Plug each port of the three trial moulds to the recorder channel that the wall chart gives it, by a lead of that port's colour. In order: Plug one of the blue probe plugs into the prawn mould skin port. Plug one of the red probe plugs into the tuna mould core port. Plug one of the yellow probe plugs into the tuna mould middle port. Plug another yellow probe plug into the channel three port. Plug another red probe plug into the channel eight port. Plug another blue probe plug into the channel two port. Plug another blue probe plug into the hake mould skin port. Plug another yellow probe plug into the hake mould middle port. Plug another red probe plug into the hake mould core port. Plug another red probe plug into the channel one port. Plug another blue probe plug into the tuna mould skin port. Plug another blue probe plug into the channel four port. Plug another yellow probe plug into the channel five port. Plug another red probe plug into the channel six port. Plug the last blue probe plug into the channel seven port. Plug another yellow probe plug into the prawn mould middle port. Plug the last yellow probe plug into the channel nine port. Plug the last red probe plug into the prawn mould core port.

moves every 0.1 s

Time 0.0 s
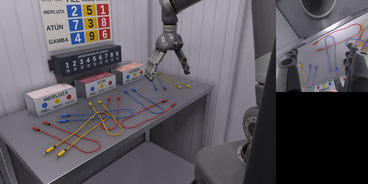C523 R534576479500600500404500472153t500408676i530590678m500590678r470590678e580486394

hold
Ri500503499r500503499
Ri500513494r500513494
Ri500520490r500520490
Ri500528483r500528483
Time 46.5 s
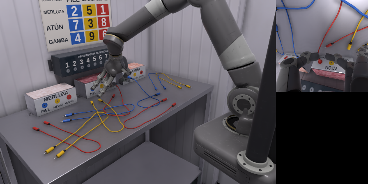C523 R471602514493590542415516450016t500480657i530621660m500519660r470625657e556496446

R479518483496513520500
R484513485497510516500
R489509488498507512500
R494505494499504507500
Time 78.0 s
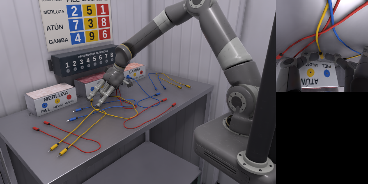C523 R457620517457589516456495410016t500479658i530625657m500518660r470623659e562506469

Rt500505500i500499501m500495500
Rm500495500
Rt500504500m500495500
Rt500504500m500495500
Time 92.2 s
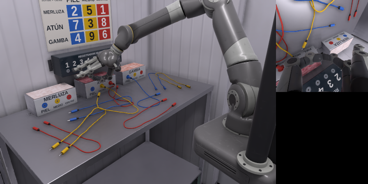C523 R445590503434575495438442448000t500490653i530607671m500507659r470602674e579506476

R500488507488499513500t500511496
R500494504t500511495m500478485
R500499500498500502500m500478484
Rt500512494
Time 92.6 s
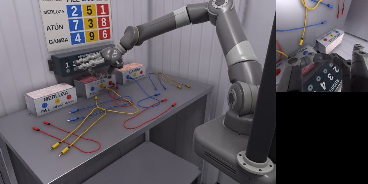C523 R445587504426566487445430455000t500491655i530607671m500508660r470602674e586513484

Rt500509495i500498501m500480486r500503498
R500500500500500500500t500506497i500496502m500485490r500501500
R499504501503499497500t500502498i500501500m500489492r500503498
R499509503507499493500t500494501i500507496m500501497r500513491
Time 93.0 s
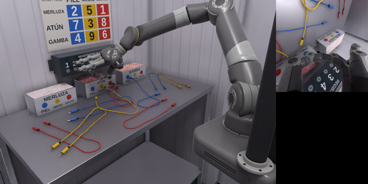C523 R445588505427568488444432453000t500491655i530600675m500508660r470602674e585512484

R498515505512498488500t500486503i500524482m500513500r500519486
R497519506516497484500t500485504i500520485m500516501r500515489
R497521507518497483500t500489503m500512502r500512490
R497522507519498483500i500507494r500508493
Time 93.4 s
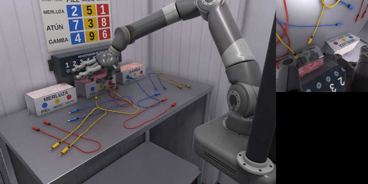C523 R444596508443582501435456438020t500478658i530622660m500521660r470619661e571507474

R498521507519498484500t500498500i500503497m500501500
R498520506518498485500
R499518505515499489500t500501500m500499500
R500515503511499492500
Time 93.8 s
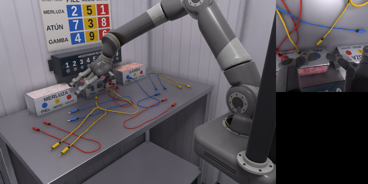C523 R443605511459589521432486428023t500476657i530624657m500522660r470624657e557505464

R501510502
R500506502503500498500
R500503501t500501500m500499500
hold
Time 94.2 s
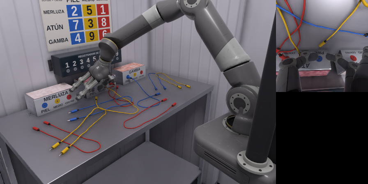C523 R444608512463589526432493427021t500477658i530625657m500521660r470625657e554506462

hold
hold
R499511498500503500500
R498522496500506500500
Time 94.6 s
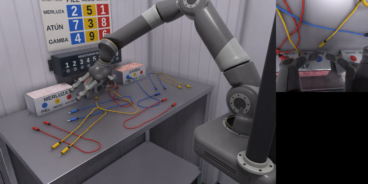C523 R444609511463589527431493428020t500477658i530625657m500520660r470625657e553506462

R499524497
R500518500
R501512500
R500509500
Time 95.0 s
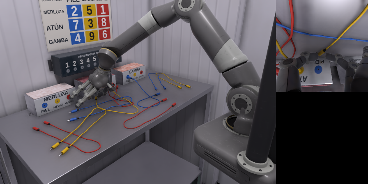C523 R443618511464589528428493431020t500477658i530625657m500520660r470625657e549508462

hold
R501501500
hold
hold
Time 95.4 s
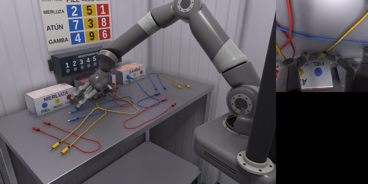C523 R443620510464589529428493431020t500477658i530625657m500520660r470625657e548508462

Rt500504501m500496500
Rt500504500m500495500
Rt500504500m500495500
Rt500504500m500495500
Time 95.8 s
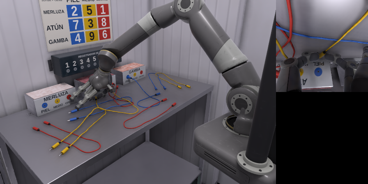C523 R443620510464589529428493431013t500480658i530625657m500516660r470625657e548508462

Rt500504500m500495500
Rt500502498i500499501m500494497r500499501
Rt500503498i500496504m500494497r500496504
Ri500494505r500495504
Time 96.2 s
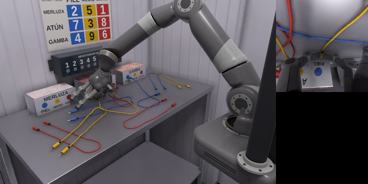C523 R443620510464589529428493431006t500483657i530624658m500512659r470624658e548508462

Rt500503499i500494505m500495498r500493505
Rr500493505
Rt500504498i500493505m500494497r500495504
R500500501t500505498i500493506m500493497
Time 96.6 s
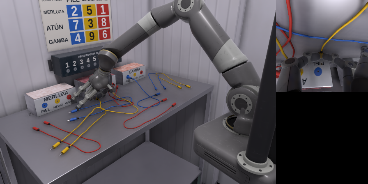C523 R443619510464589528428493431005t500483658i530621660m500511659r470616663e549508462

R500500501500500500500t500506497i500492506m500492496r500496503
R501500501r500496503
R501499501t500507496i500497502m500490495
R502496499i500495503r500498502
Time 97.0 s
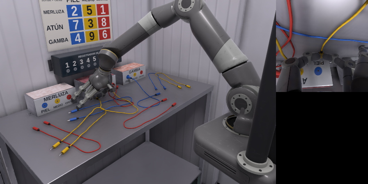C523 R443619510464589528428492431005t500483658i530616664m500511660r470612667e549508462

R503492498t500508496i500494504m500489494r500498501
R505487495i500494504m500488493r500497502
R507484494t500509495i500493505m500487493r500496503
R509483492t500508496i500492505m500488494r500492504
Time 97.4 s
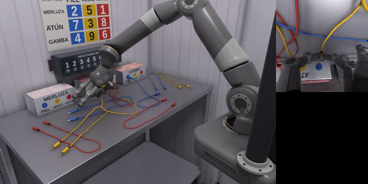C523 R445614509464589528428493431004t500483658i530609668m500511660r470609669e552505460

R509485492i500492505r500493504
R506490495i500493504r500494503
Ri500494503r500493503
hold
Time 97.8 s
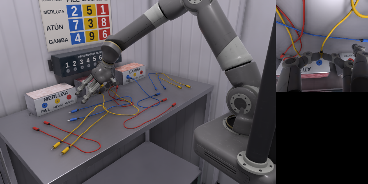C523 R448610507464589528428493431004t500483659i530601674m500511660r470600673e555502457

Rt500508495i500496502r500494503
Ri500496502
R500504500
R500512500501501499500
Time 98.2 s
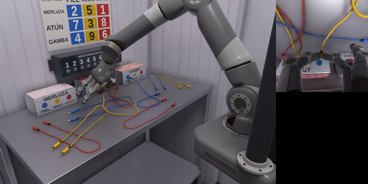C523 R448610507464589528428493431004t500483659i530596676m500511660r470595676e555502458

R500518500
R499518499
R501514500
R501514500t500510494m500485491
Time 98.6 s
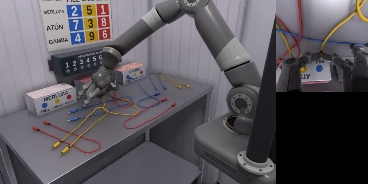C523 R448616507464589529427492432004t500483659i530598675m500511660r470595676e553504459

R500514499t500512493m500483489
Rt500513492m500481488
Rt500515491i500495502m500478486
Rt500516490m500476484
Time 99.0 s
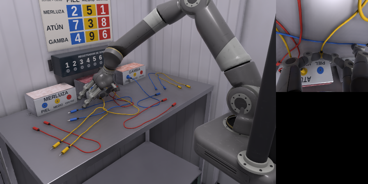C523 R448617507462589526428489432004t500484659i530600674m500511660r470595676e554505461

Rt500517489m500475483
Rt500516490i500497502m500477484r500502499
Rt500509494i500508496m500488491r500513493
R500510497t500499498i500519488m500501497r500524485
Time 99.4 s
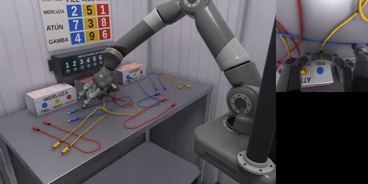C523 R448617507462589526428489432004t500484659i530603672m500511660r470598675e553505461

R499511498t500495500i500513492m500508500r500522486
R499508498t500495500i500509494m500509501r500516489
R500505499t500495500i500508493m500508501r500509493
Rt500498500i500509492m500503501r500506495
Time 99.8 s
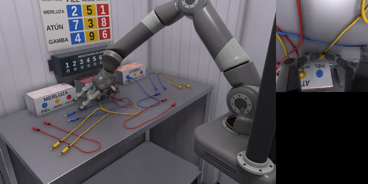C523 R448620507464589528427492432015t500480658i530621660m500519660r470621660e552505460

R500504499t500498500i500508492
Ri500506495m500499500
hold
Rt500498502i500498502
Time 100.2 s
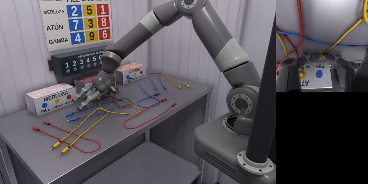C523 R448620507465589529428494431016t500480656i530630652m500519660r470624657e551505459

Ri500495505
hold
Rt500498502i500496504
Ri500495504
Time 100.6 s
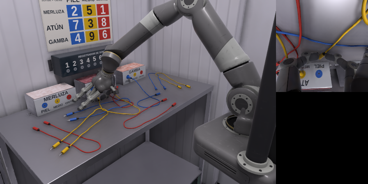C523 R448620506465589529428494431017t500479657i530628654m500519660r470624657e550505459

Ri500495505
Rt500499502
Ri500495505
R501503501t500504501i500497503m500495500
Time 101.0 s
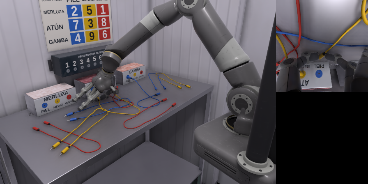C523 R448620506465589529428494431017t500479658i530626656m500519660r470624657e551505459

R500502502i500498502
R498501503t500504500i500499501m500495500
Rt500499500m500499500
Rt500505497i500497503m500489494r500496503
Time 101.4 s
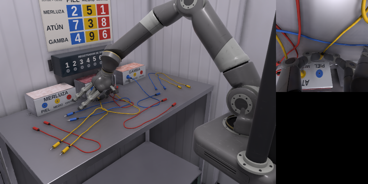C523 R447620507465589529427494432009t500483658i530625656m500515660r470624657e550506459

R500501500t500511493i500494506m500481488r500493506
Rt500515491i500490508m500477485r500492506
Ri500490508m500479487r500492506
Rt500515491i500489509m500478486r500492506
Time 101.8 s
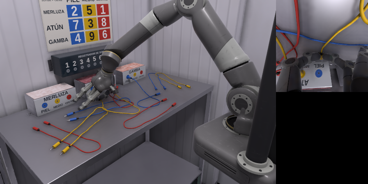C523 R447620507464589529428493431005t500483658i530620661m500511659r470616664e551506459

Rt500516491i500489508r500492505
R502502502i500490508m500477485r500492505
R502501502t500516490r500492505
R502500502i500491506r500492505
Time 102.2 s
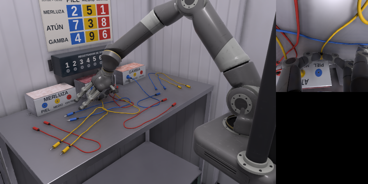C523 R447619507464589528428492431004t500484658i530616664m500511659r470607670e551505460

R502498501r500492505
R503494500i500493505r500491504
R505489498
R505485497
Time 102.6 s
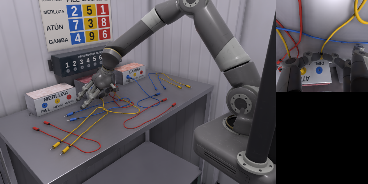C523 R448616506464589529427493432004t500484658i530606671m500511659r470596675e553504458

R505482495t500514491i500501499m500479487r500498501
R505483495501500499500t500511494i500501499m500484491r500496502
R503490497t500507495i500501499m500489494
Ri500503498r500498501
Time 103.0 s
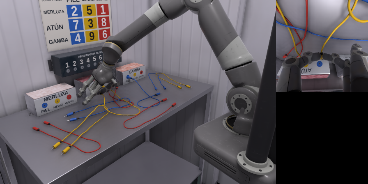C523 R450610505465589530427495432004t500484658i530602674m500511660r470593677e556500455

Ri500505497r500501500
Rt500507496i500506496
R499500499
R494501496
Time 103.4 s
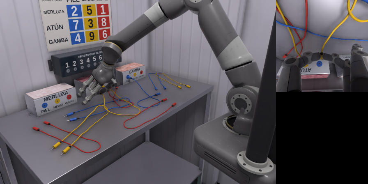C523 R450610504465589530427495432005t500484658i530603673m500511660r470594677e555501455

R489503493
R484506490500499500500
R481508488
R480510489500499500500
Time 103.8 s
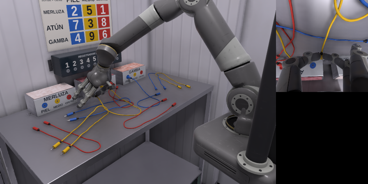C523 R443612500465589529428495431005t500484658i530602674m500511660r470594677e550503455

R481512491
R487513496
R494512501
R499511502t500508495i500505497m500488493r500501500
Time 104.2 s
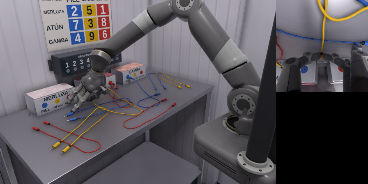C523 R438617498464589528429494430005t500484658i530604673m500511660r470594677e545507456

R500511501t500510494m500485491
R499509500t500511493m500483489
R499507499t500513492m500481487
Rt500514491m500479486
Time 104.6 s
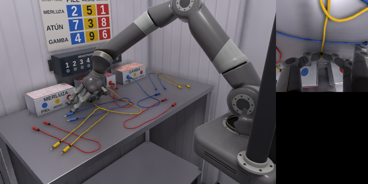C523 R438618499463589527429491430004t500484658i530610669m500511660r470595677e546507457

Rt500516490m500477484
hold
R499500500500500500500m500475484
Rt500516490
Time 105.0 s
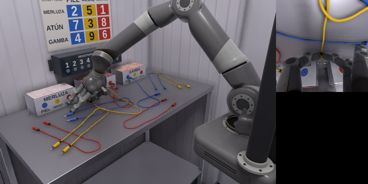C523 R437618498462589525429490430004t500484659i530609669m500511660r470595677e546507458

hold
hold
hold
hold
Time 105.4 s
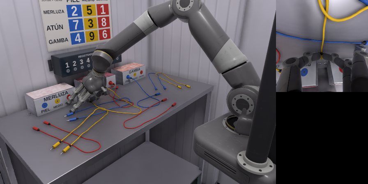C523 R437618498462589526429490430004t500484659i530609670m500511660r470595677e546507458

R500500500500500500500
hold
hold
hold
Rt500515490m500478484
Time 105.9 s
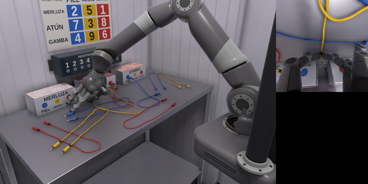C523 R437618498462589526429490430004t500484659i530609670m500511660r470595677e546507458

R501502500502500499500t500507496m500489494
R501505499503500497500t500499500i500500501m500500501
R501506499503500497500t500498500i500499501m500502500
Rt500497500m500503500
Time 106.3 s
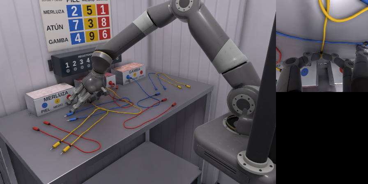C523 R438618499463589528428492431005t500483659i530612667m500512661r470595677e545507457

Rt500495500i500494504m500505500
Rt500495500i500502498m500507500r500511494
R499505498t500497499i500508494r500517491
Rt500499499i500510492m500503499r500517490
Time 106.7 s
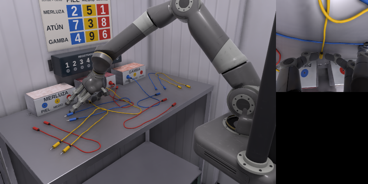C523 R437619498464589527428492431017t500479658i530618663m500518661r470608670e545508457

Ri500511490r500515490
Ri500510491
Ri500510490r500508493
Ri500510490
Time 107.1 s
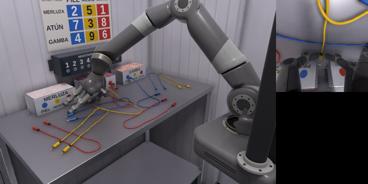C523 R437620498465589528429494430017t500479658i530626656m500518660r470617664e544508456

R499500502i500502497r500505496
R498500504t500501500i500499500r500508493
R498500503r500510491
Ri500502498r500505496
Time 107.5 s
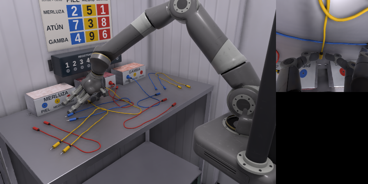C523 R437620499465589529429494430016t500479658i530624658m500518660r470620661e544508457

Ri500502498r500505496
R500501501i500503497
Ri500503497
Ri500504496
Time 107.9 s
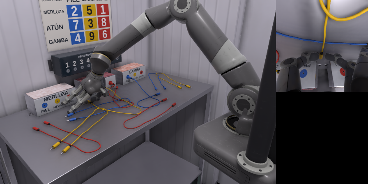C523 R437620499465589528429494430016t500479658i530624657m500518660r470623658e544509457

hold
R500500500500500500500t500505500i500501499m500495500
R500500501499500502500
R500501501498500502500
R500500501499500501500t500504500i500501499m500495500
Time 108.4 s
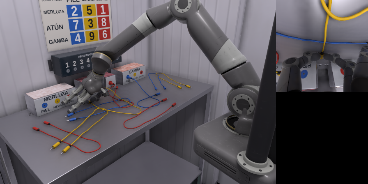C523 R437620499463589527429491430007t500484657i530623659m500514660r470623658e544509458

Rm500495500
Rt500500499m500496498r500501499
Rt500506495i500499501m500488492r500498502
R500500500t500511492i500495504m500481487r500494505
